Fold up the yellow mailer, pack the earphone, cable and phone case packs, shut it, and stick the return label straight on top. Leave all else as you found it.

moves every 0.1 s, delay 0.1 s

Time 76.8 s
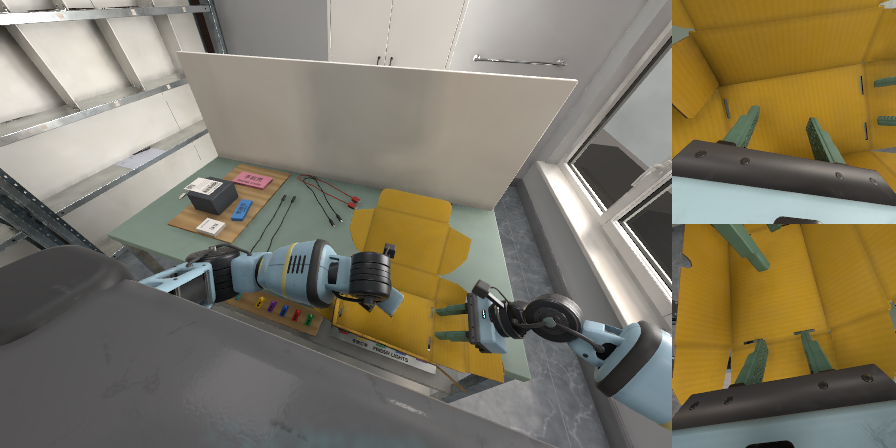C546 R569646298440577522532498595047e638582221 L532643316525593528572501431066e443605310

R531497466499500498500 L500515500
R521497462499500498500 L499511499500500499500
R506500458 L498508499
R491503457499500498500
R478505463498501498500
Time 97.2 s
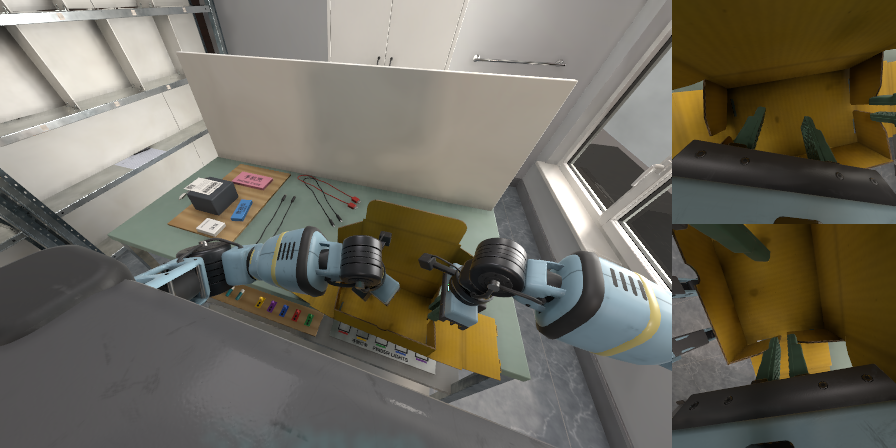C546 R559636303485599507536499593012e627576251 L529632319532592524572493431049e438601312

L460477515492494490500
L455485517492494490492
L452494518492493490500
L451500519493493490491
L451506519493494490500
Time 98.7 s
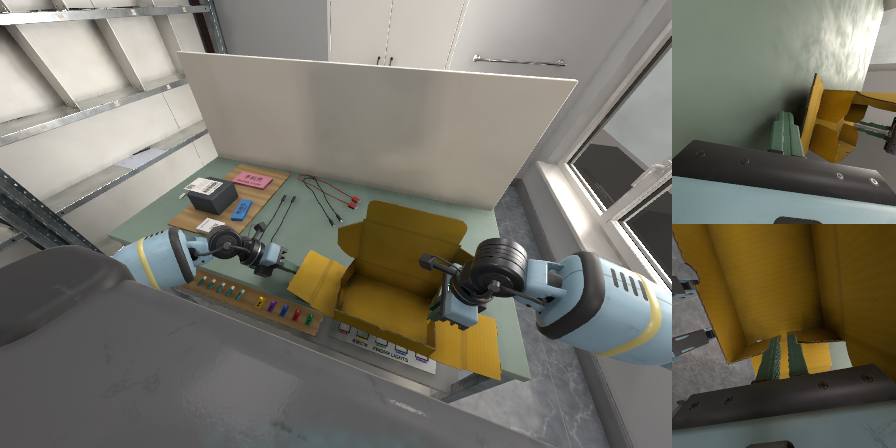C546 R559636303485599507536499593012e627576251 L479642337573568509568431474000e380590285

hold
L508500500499501500500
L516497499
L517483498500501501500
L515469496501500503500
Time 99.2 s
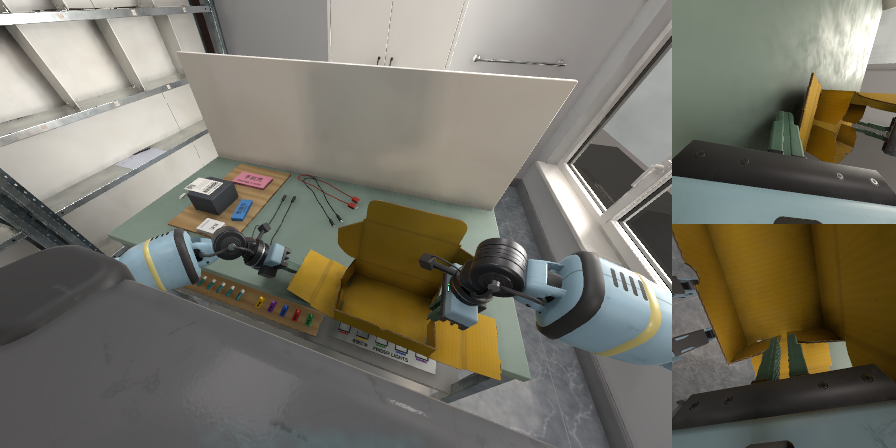C546 R559636303485599507536499593012e627576251 L482642337573568508567431474000e382592286

R501507498 L517466495502500505500
L520468493502500507500
L524473491503500509500
L527477490504500510500
L529481490505500512500
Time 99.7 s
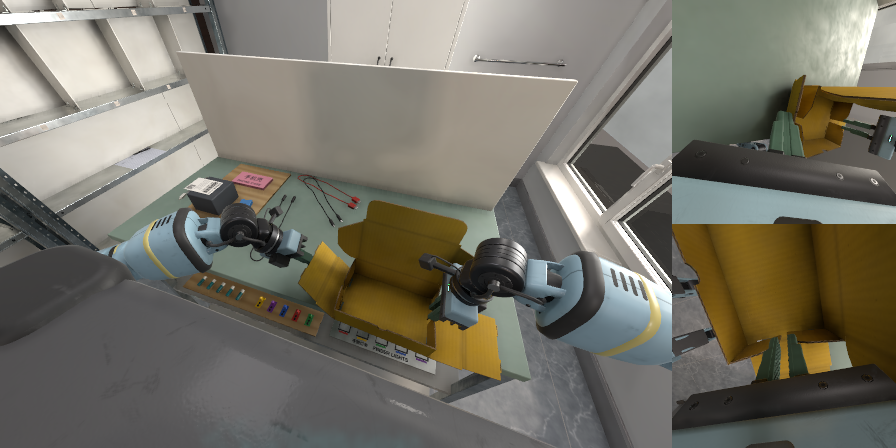C546 R559636303485599507536499593012e627576251 L492625333565575511574440471000e387591294

L529485490505500513518
L525490492506500513500
L522496493507500513539
L523504495508499512500
L522511496508499509532
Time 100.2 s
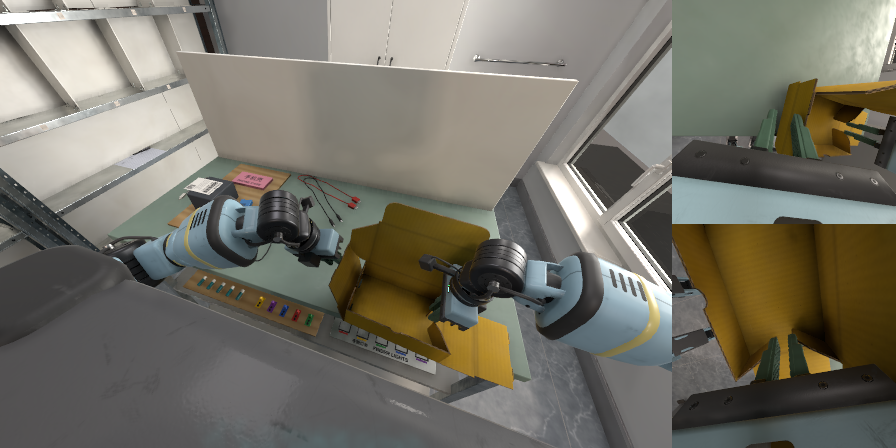C546 R559637302485599506536500593013e627576251 L507618328544587522587465466036e413596309

L515517498506499505500
L508521500504499500514
L504525502504498495500
L503524503504498493492
L505521502506499497500
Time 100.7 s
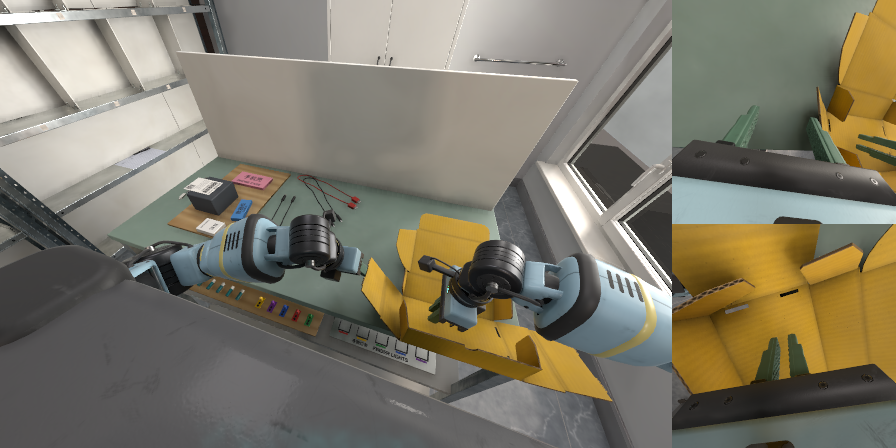C546 R559638302485599506536500593013e627576251 L513627328540586532589471465067e417601307

L506517502508498502492
L506516502509498507500
L504515502509499511492
L501511502508500511500
L499509501507500510493e514499505
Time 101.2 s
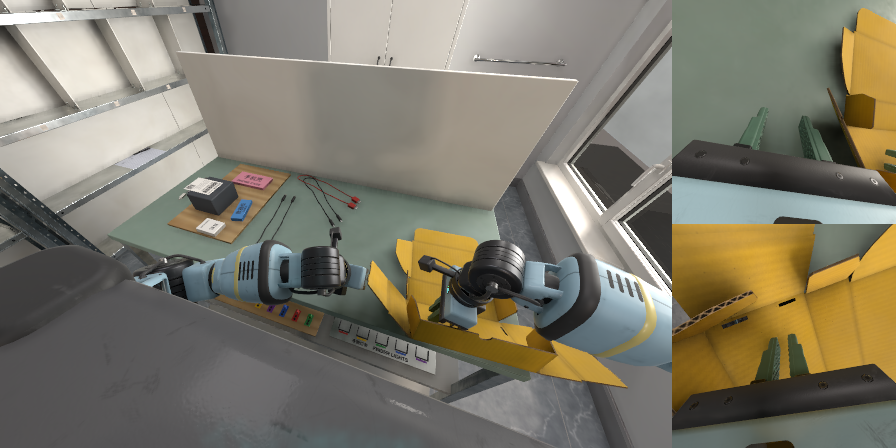C546 R559638302485599506536500593013e627576251 L516637329534583545592482464043e422607305

L498508500506500509500
L498507501505500509492
L497505501504500508500
L496501501503500506492e506496504
L496499502501500501500e498495503
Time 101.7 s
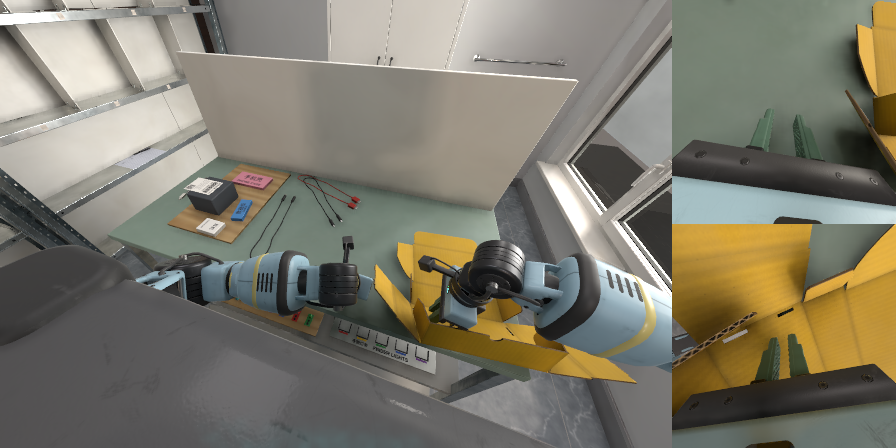C546 R559638302485599506536500593013e627576251 L515641330520582554593502463028e428607306

L497498502499500497492
L497499501498500497500
L497498500499500498495
hold
L500499500500500500497
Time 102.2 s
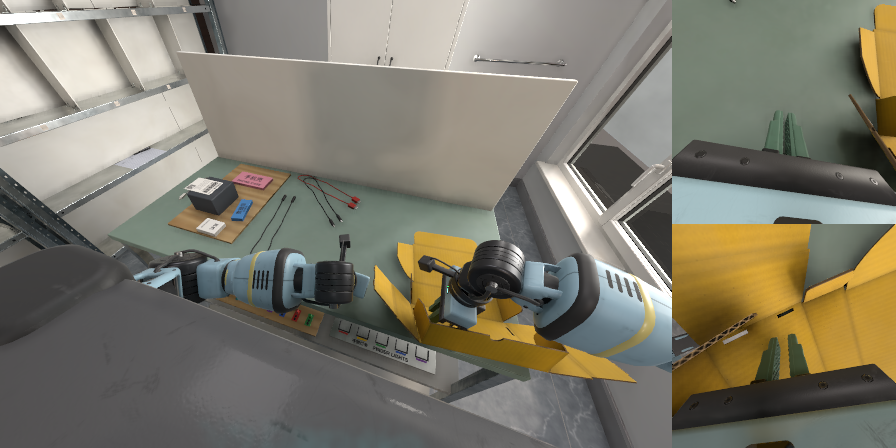C546 R559638302485599506536500593013e627576251 L513640331521582554593500463004e425605307

hold
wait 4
L500501500
L499501500
hold
hold
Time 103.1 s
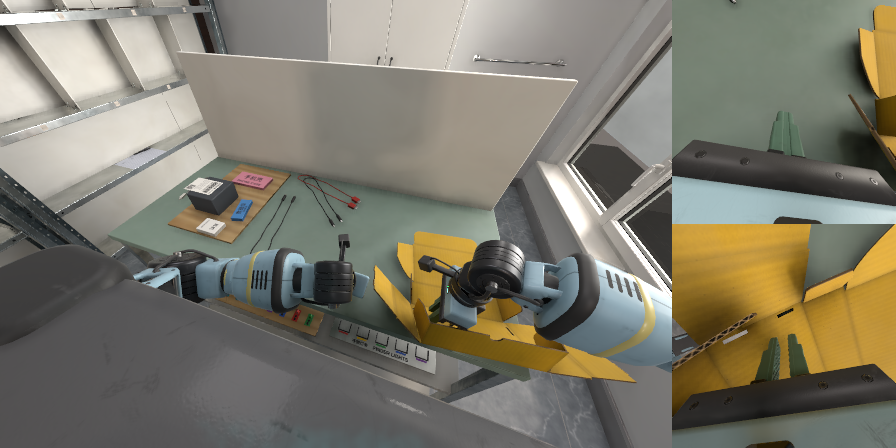C546 R559638302485599506536500593013e627576251 L513640331521582554593500463000e425605307

hold
R509499499502498506509 L499496500499507502510
R519498499503496512518 L498491500497515505520
R524497499504495514500 L497489500497517506500
R523497499505495514512 L497490500497517505511
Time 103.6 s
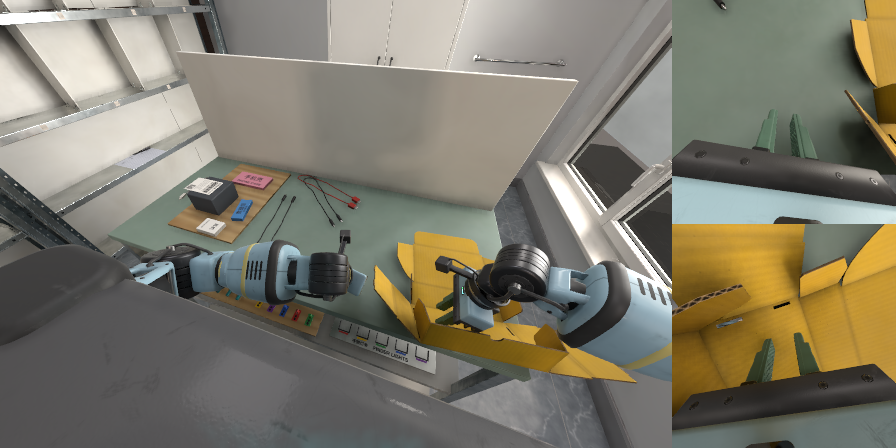C546 R564637302473596508532501595031e631576244 L512637331524584548587504450020e423602309

R523497499505495514500 L496491500497518505500
R522496499504495514510 L497490500497518505510
R523496499504495515500 L497490500497517505500
R522498499504495514500 L497490500497518505510
R513506498503497508500 L497490500497518505500
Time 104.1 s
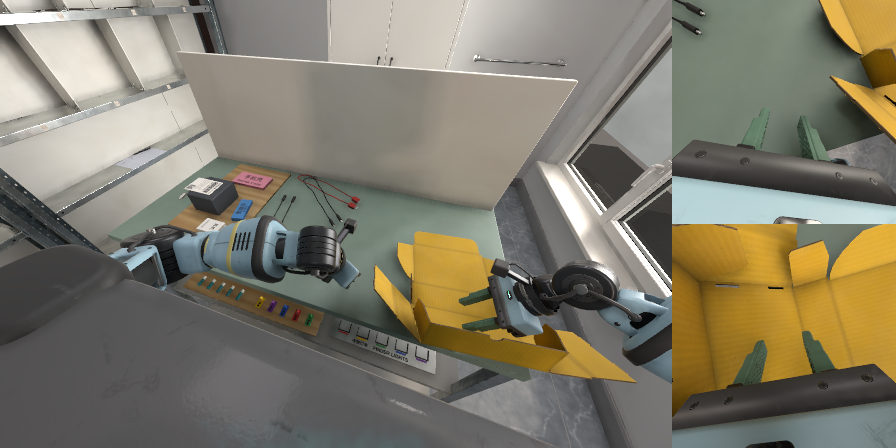C546 R577635302448584512524501597051e638576228 L510632331530589535565509424047e418594313

R503514497 L496489500497517506509
R498517495 L496490500496517506500
R498517494 L497490499496518505510
R499516494 L498490499497518505500
R499516495 L498490499497517505510
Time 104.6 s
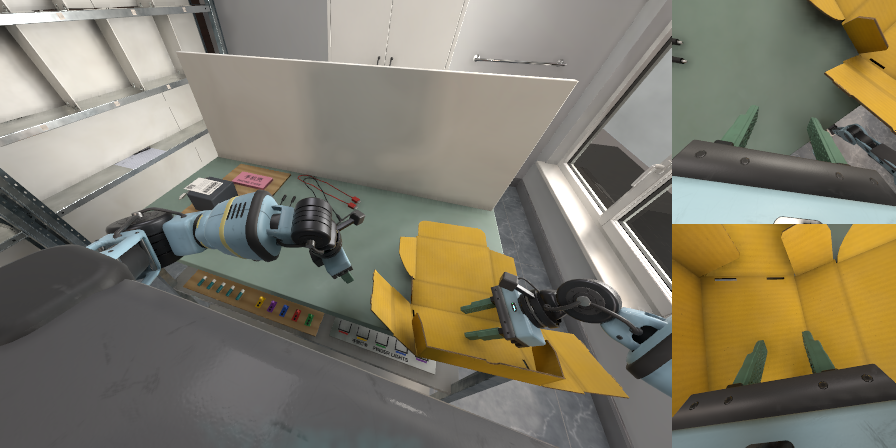C546 R579643299444582513522500598051e638579224 L509626330530593520534509407069e416586316

R499518497 L498490498497517505500
R498518499 L498489497497517505510
R493511502 L499490496497518506500
R487507506500501500500 L500491496497518506510
R474507511499502500500e493506518 L500491496497518505500
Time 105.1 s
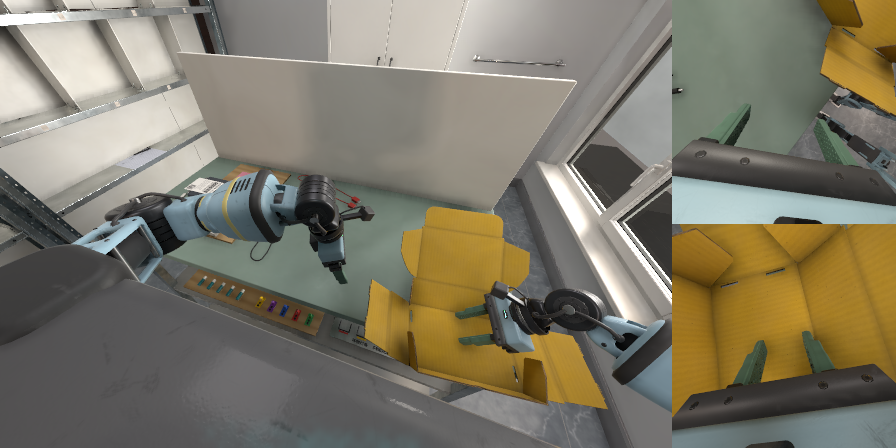C546 R577649300444582513522499598051e637582225 L508621329524597506500506400096e418580320

R463507515499503500500 L500491496497517505510
R457507517500503500500 L500491495497517505500e511489507
R455507518500504500500 L501491495498516505500
R455507518499504500500 L500494498499510503500
R455507518499503500500
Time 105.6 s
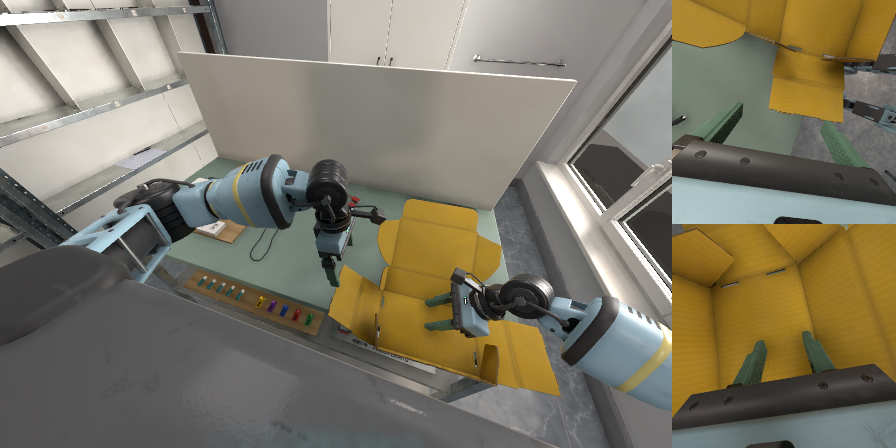C546 R558648308444581516528500596051e632585236 L508616326515599496469501405109e423575323

R458507516500503499500
R462507515500503499500 L500500501
R469507512499503500500
R477506509
R487507504
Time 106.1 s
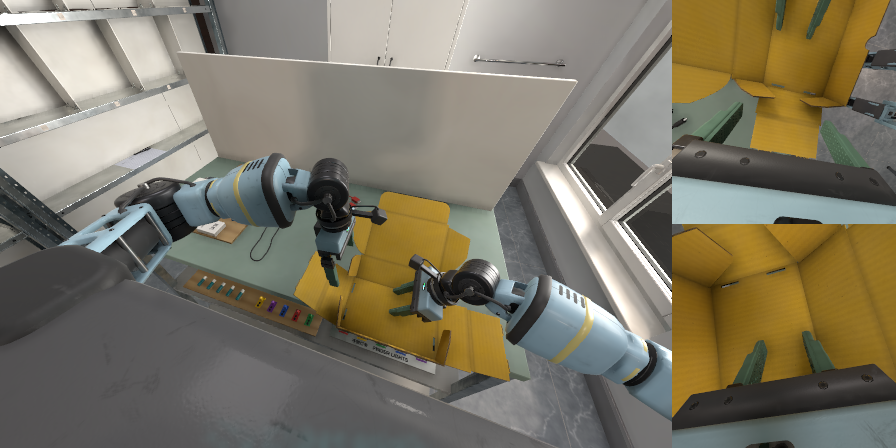C546 R539648316445582519533500594051e621590249 L508616326515599495468500405109e424574324

hold
R498506500
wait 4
L500500502
hold
hold
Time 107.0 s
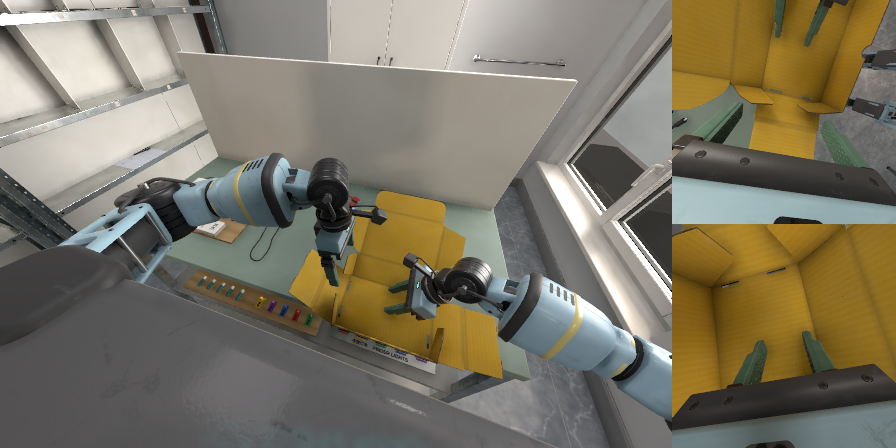C546 R537648317445582519533500594051e619591251 L508616326515599496469500405109e424574324

hold
R500500497499500498500 L500508501
R501495493498499496500 L500516502500501500500
R502496488498499495500 L500519502
R503501485499500496500 L500518502
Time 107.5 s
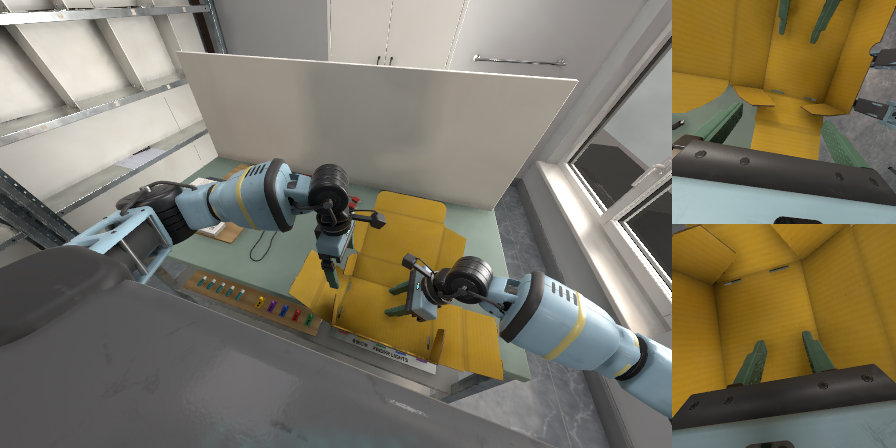C546 R538647314448584517532500595051e620589251 L508620326515599495468500405109e424576323

R502508489 L500520501
R501511496500500499500 L500520499
R500509499 L500515496504500499500
L501509494509500497483
L502507493507501497500
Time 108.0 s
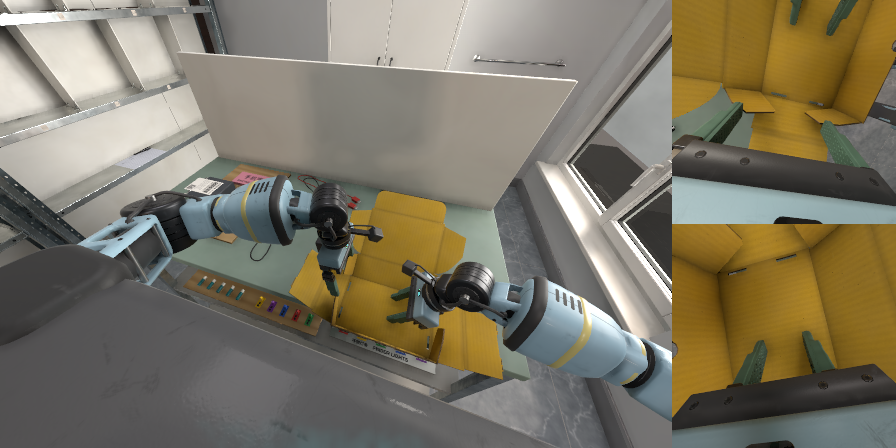C546 R538649311451585517532499595051e621589250 L508628326516599501468506405109e423580322

L502506493504501499462
L502507493503500500500
L503508493502500499466
L503509493501500499500
L503509493500500500473
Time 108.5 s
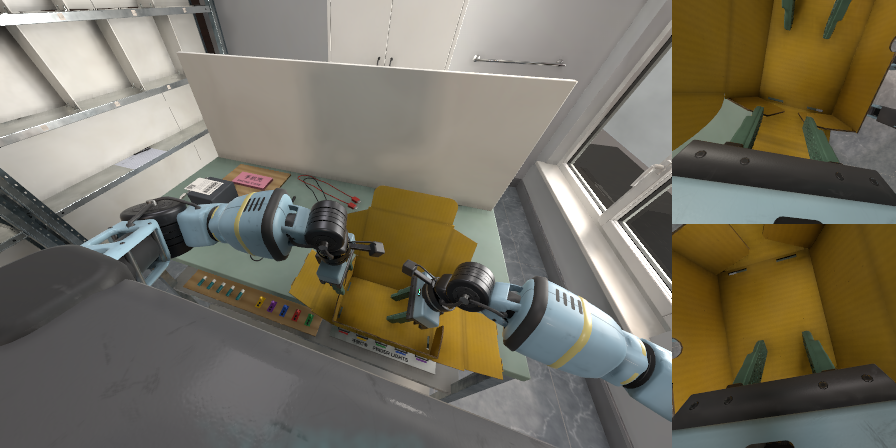C546 R538649311450585517532500595051e621589250 L510630322520598509468515407049e422582321

L503509494496500502500
L503508496492500503482
L502509496490500504500
L502507497490500503500
L501506498493500502500
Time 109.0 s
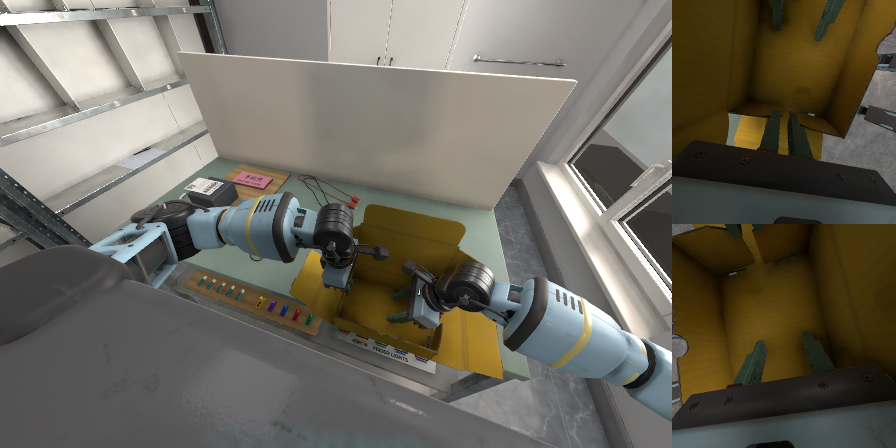C546 R538649311450585517532500595051e621589250 L511634320516599499467504406012e425584321

L500506499
hold
hold
R500498499
R501486498499500498490e503490504
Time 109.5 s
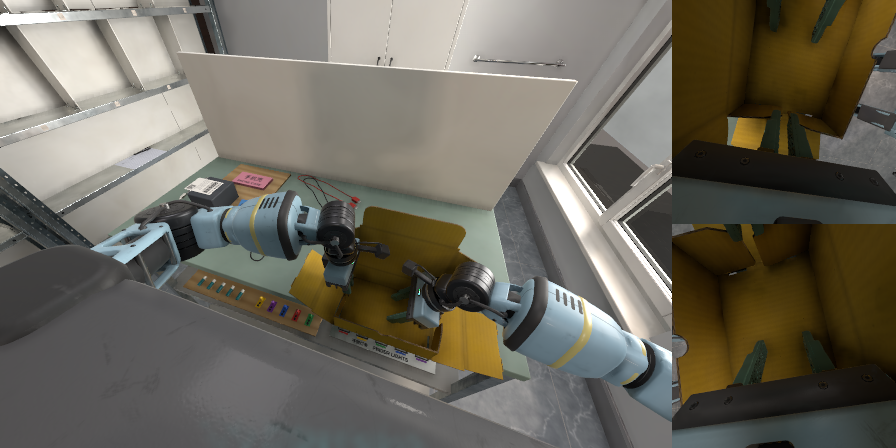C546 R538648310451585517532500595051e621589250 L512634319515599495467501405012e426584320

R505471497498500495500e506479508
R511464494497500490486
R518467491496500488500
R525473488496500488491
R531482486495500489500
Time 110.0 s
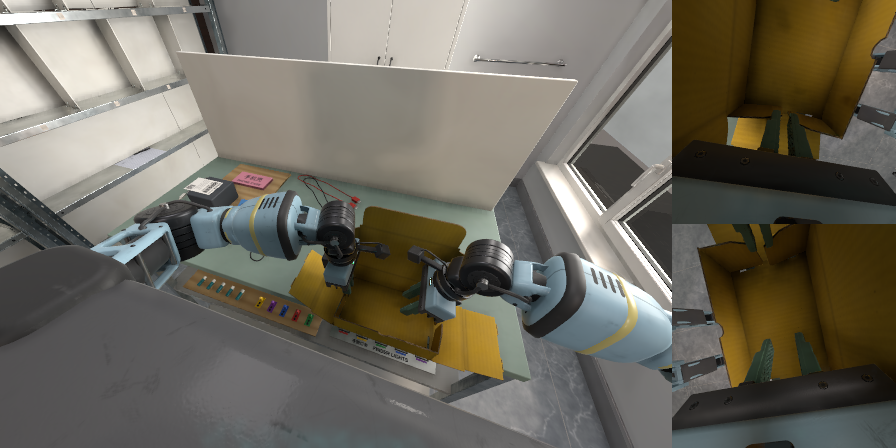C546 R545633307464592513532500595024e624579253 L512634319515599495467501406012e426584320

R535491485495500488491
R536504486495500488500
R532514488496500489500
R520518494498500493500
R506518499
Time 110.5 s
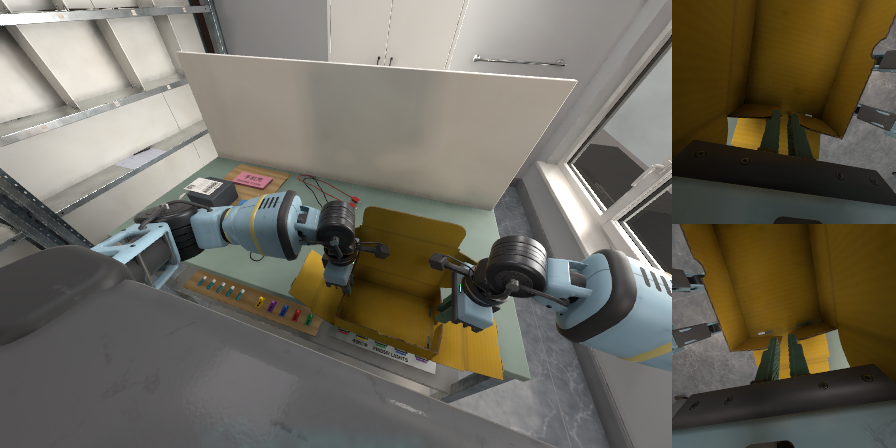C546 R562633300484599506532500595013e630572248 L512634319515599495467501406012e426584320

R496511502
R491505503
R488505504499500500500
R487506504
R492508502
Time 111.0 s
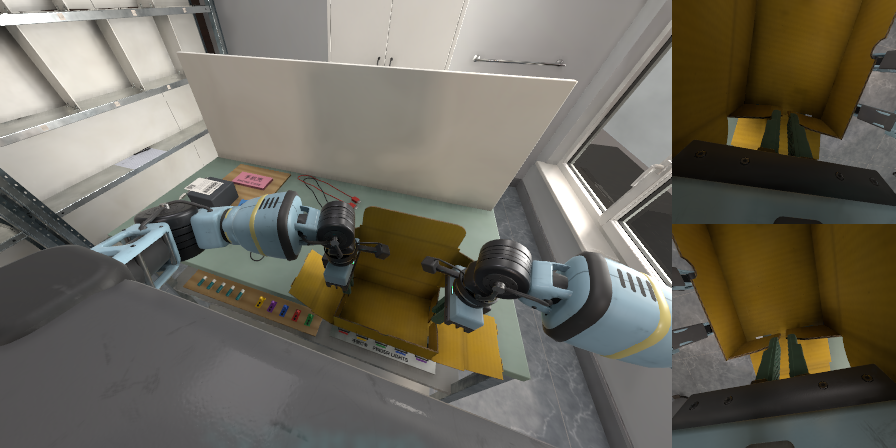C546 R559636301485599505532500595013e628574250 L512634319515599496467501405011e426584321

R496509500
hold
R499508499
hold
hold
L498492500
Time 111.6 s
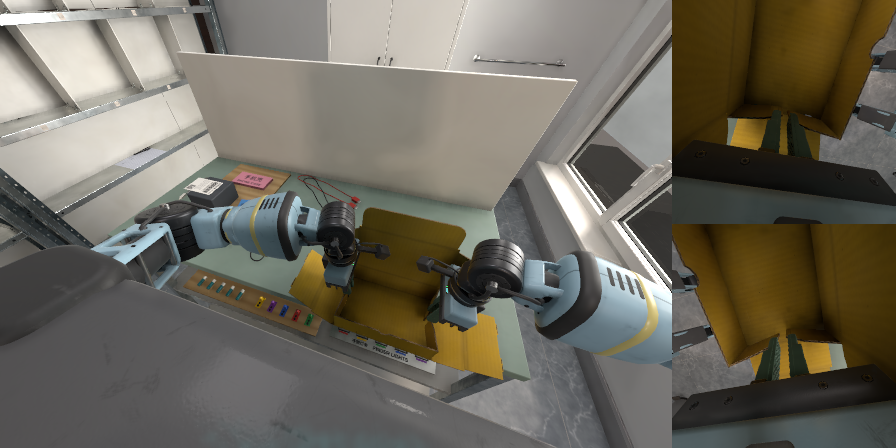C546 R558637302485599506532499595013e627575252 L512634319516599495467501406011e426584321

L497481498499499501500
L494479496497493498500
L489482495495487496500
L485486495493485495500
L483488498493484495497
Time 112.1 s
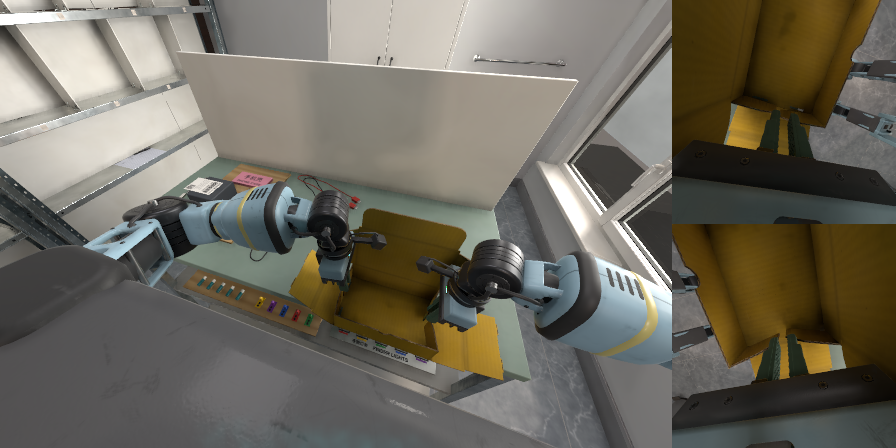C546 R558637302485599506532499595012e627575252 L509626317519598493477497403013e422582320

L482491502493484495500
L481494505493484495500
L481496507494485494500
L481497508494485494500
L481497509493484495500
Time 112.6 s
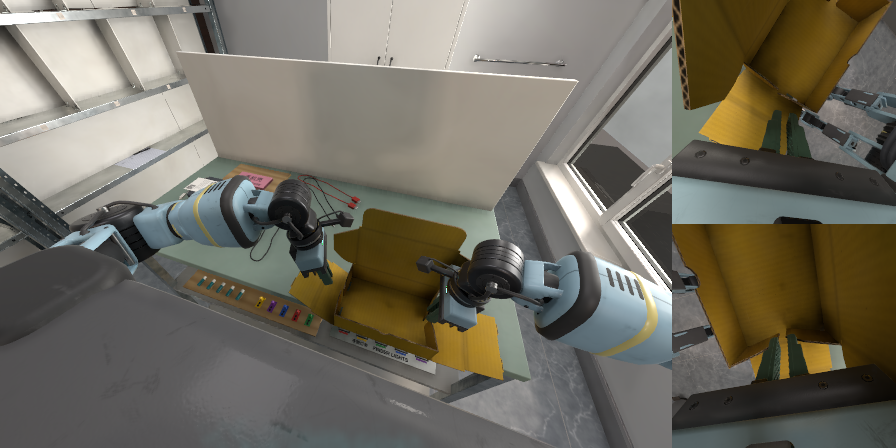C546 R558637302485599506532499595012e627575252 L498621318532594488506486401010e405581314

L482497510493484495503
L482498511494485495503
L482499512494485495503
L482500512493484494495
L483500513493484494500
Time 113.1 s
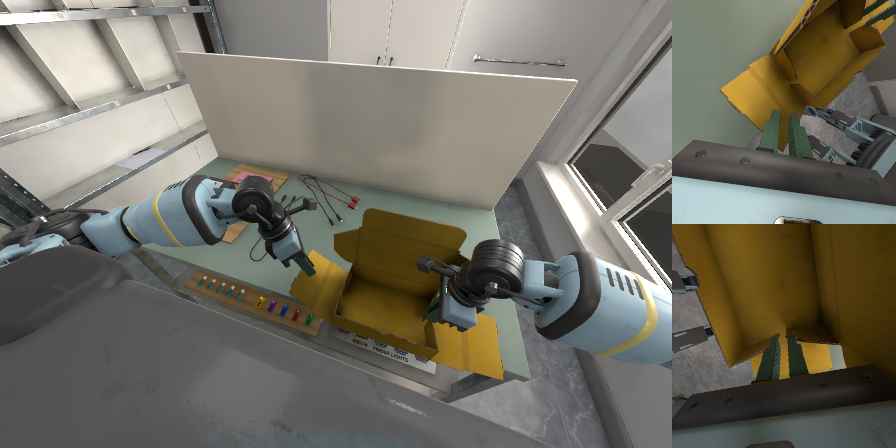C546 R558637302485599506532499595012e627575252 L488620324545589488532472410013e391578305

L483500514494484495500
L484501514494485495500
L484503513494485495500
L484505512493484495500
L487510510493484494500
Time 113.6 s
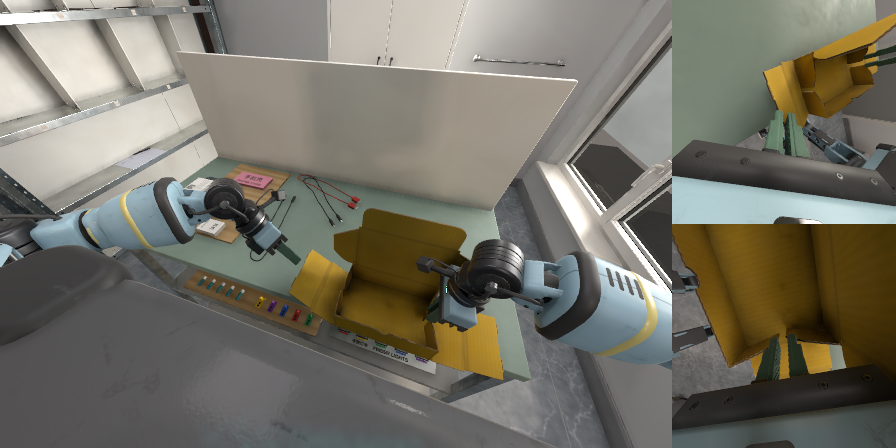C546 R558637302485599506532499595012e627575252 L478620332558581493555455429005e379572295

L491516508494484495495
L495520504494485495500
L500521501494485495500
L505521499494484495500
L509520497494484495500e499504497
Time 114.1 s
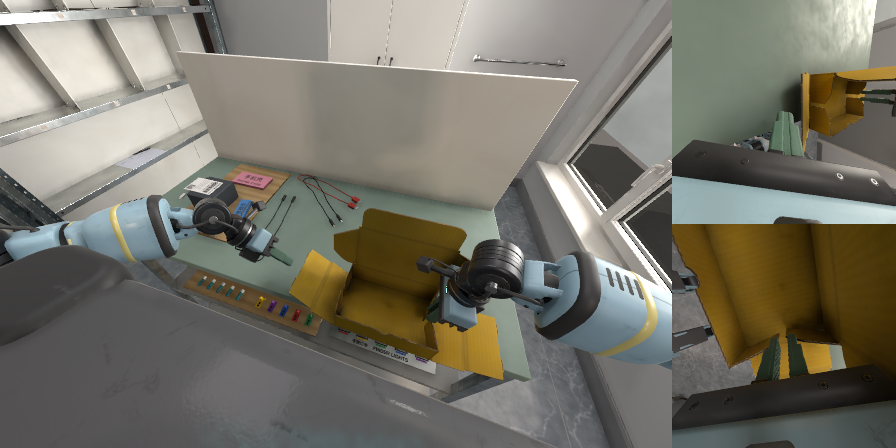C546 R558637302485599506532499595012e627575252 L475628334566575501566442452000e376573291

L513517495494484495500
L515511495495486495500
L510506496496491497500
hold
L501500501500500500500
